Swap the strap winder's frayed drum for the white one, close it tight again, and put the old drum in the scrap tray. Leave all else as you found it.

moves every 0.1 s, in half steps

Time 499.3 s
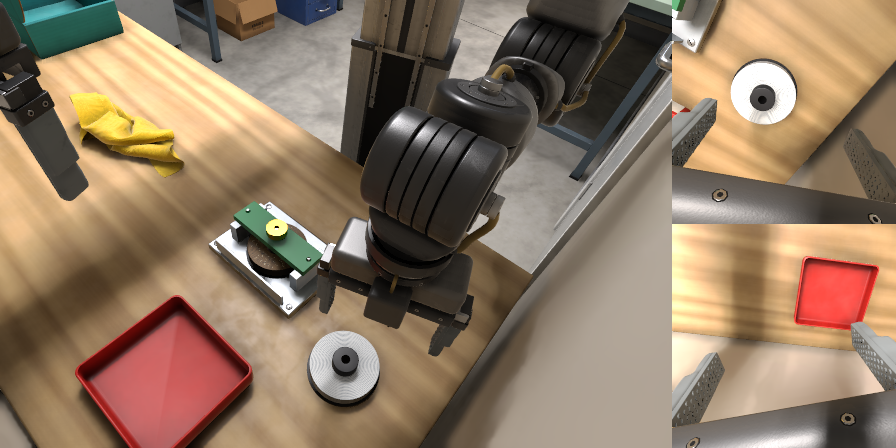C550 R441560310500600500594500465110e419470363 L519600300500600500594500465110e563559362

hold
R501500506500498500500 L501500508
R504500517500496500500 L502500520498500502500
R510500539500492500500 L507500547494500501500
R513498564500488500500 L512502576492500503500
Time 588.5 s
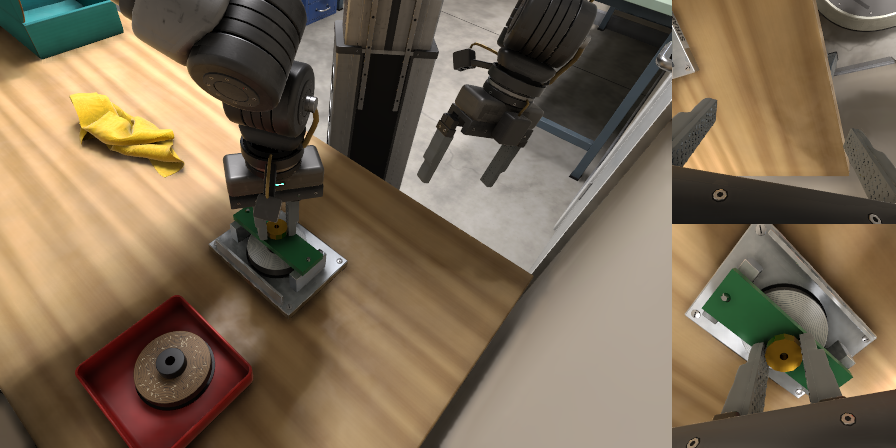C550 R488613340500600500402500483028e434516340 L551602359477595481591528530110e596569437

R500500500500616500500
R500500500500616500500
R500500500500616500500
R500500500500618500500e495516512
R500500500500618500500
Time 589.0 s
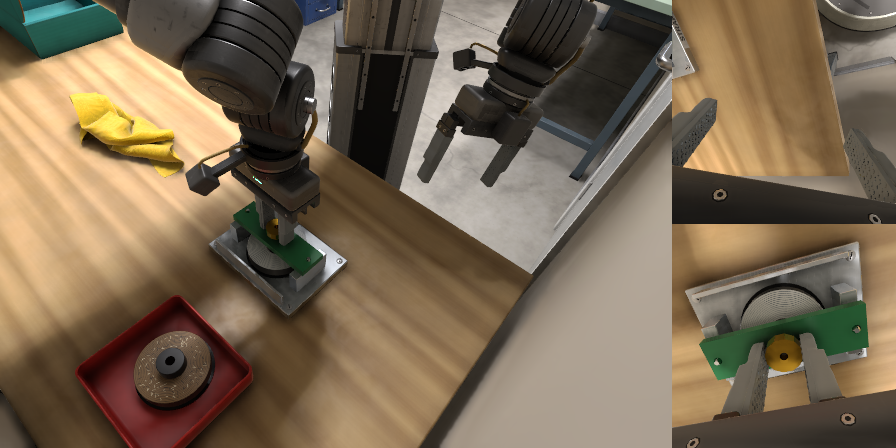C550 R488613340500600500433500574028e432520343 L551602359477595481591528530110e596569437

R500500500500616500500
R500500500500616500500e497508506
R500500500500618500500e500498498
R500500500500616500500
R500500500500616500500e502498498
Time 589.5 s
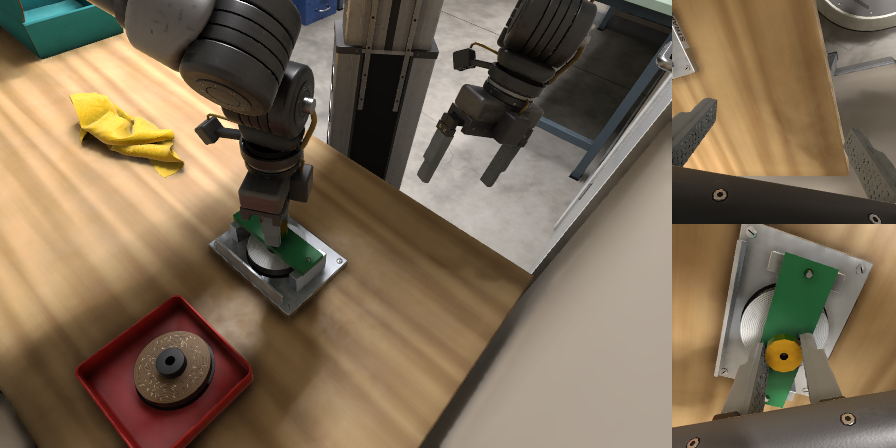C550 R488613340500600500528500596028e431522345 L551602359477595481591528530110e596570437

R500500500500616500500
R500500500500612500500e502502502
R500500500500594500500e502496496
R500500500500566500510
R500500500500516500509e503490492
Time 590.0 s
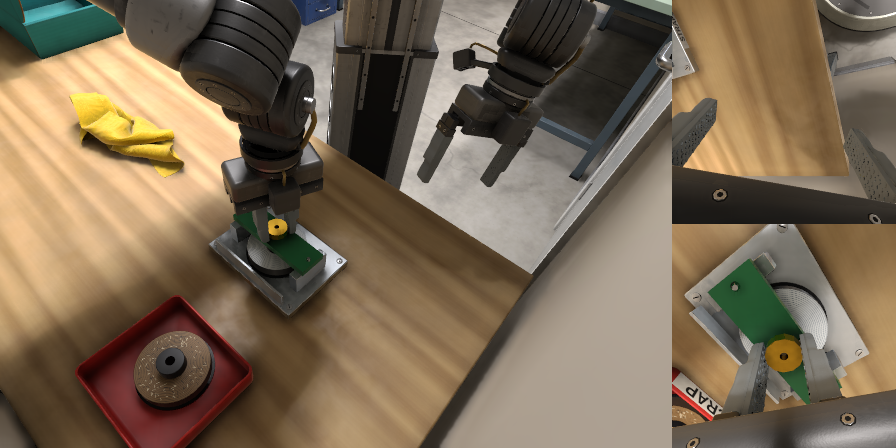C550 R488613340500600500591500542028e431522344 L551602359477595481591528530110e596570437

R500500500500468500500
R500500500500424500500
R500500502500398500500
R500500502500386500500
R500500500500384500500e510478483
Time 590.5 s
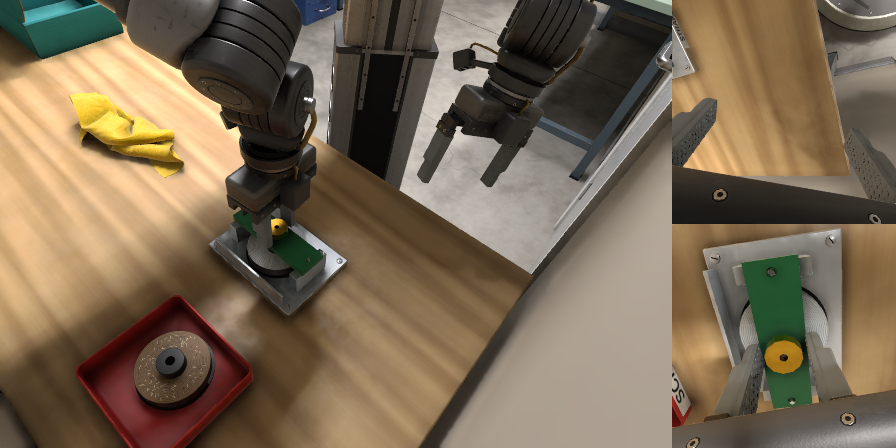C550 R488614340500600500549500587037e432519342 L551602359477595481591528530110e596569437

R500498500500382500500
R500498500500384500500
R500500500500384500500
R500500500500384500500e514478483
R502500500500384500500
